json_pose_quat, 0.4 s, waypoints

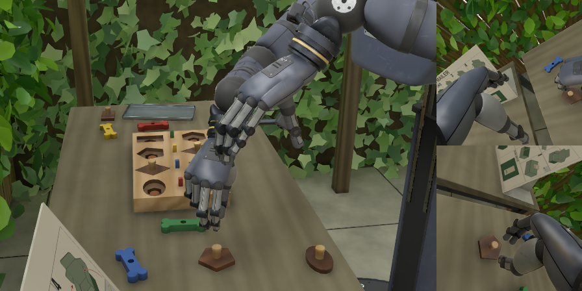R 591 176 79, 5 1 -100, 70 71 4, 28, tips 15 26 124, 23 68 125, 6 68 125, -10 40 66, -21 39 60. L 581 310 271, 0 0 -100, -100 9 0, 96, tips 15 12 123, 21 -106 124, 4 -106 125, -13 -107 122, -28 -104 102. Base. Camera 933 959 594, -37 -84 -40, -92 40 1
{"right": {"position": [0.591, 0.176, 0.079], "rotation": [0.021, 0.378, 0.925, 0.016], "gripper": 0.028, "thumb": [0.015, 0.026, 0.124], "index": [0.023, 0.068, 0.125], "middle": [0.006, 0.068, 0.125], "ring": [-0.010, 0.040, 0.066], "little": [-0.021, 0.039, 0.060]}, "left": {"position": [0.581, 0.310, 0.271], "rotation": [0.001, 0.675, -0.738, 0.000], "gripper": 0.096, "thumb": [0.015, 0.012, 0.123], "index": [0.021, -0.106, 0.124], "middle": [0.004, -0.106, 0.125], "ring": [-0.013, -0.107, 0.122], "little": [-0.028, -0.104, 0.102]}, "base": [0.000, 0.000, 0.000]}

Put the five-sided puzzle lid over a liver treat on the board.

{"right": {"position": [0.598, 0.194, 0.066], "rotation": [0.021, 0.382, 0.924, 0.020], "thumb": [0.015, 0.025, 0.124], "little": [-0.022, 0.039, 0.059]}, "left": {"position": [0.580, 0.310, 0.271]}}
